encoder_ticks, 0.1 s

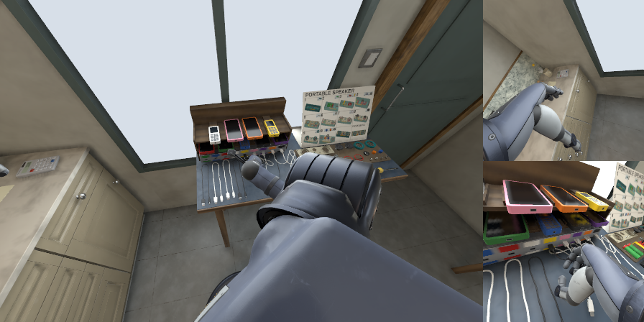R joints -21 22 13 114 -15 -73 97, 388 -480 39, 41 -2 -91, 4 -100 5, 7, tips 18 31 106, 18 64 108, 6 43 75, -10 40 66, -21 39 59. L joints 84 15 -50 88 46 -108 51, 607 60 454, 0 0 -100, -100 0 0, 96, tips 15 12 123, 21 -106 124, 4 -106 125, -13 -107 122, -28 -104 102. Torso joints 843. Base. Head -53 50. Camera 97 -62 690, 39 -51 -76, -79 -61 0
1813,2298,2192,3343,1883,1221,3154,7,18,31,106,18,64,108,6,43,75,-10,40,66,-21,39,59,3004,2222,1475,3051,2566,820,2623,96,15,12,123,21,-106,124,4,-106,125,-13,-107,122,-28,-104,102,843,0,0,2048,1450,2614

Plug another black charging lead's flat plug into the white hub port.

1702,2388,2205,3376,2017,1383,3068,8,18,31,106,17,63,108,6,44,75,-10,40,66,-22,39,59,3004,2222,1474,3051,2565,820,2623,96,15,12,123,21,-106,124,4,-106,125,-13,-107,122,-28,-104,102,843,0,0,2048,1450,2614
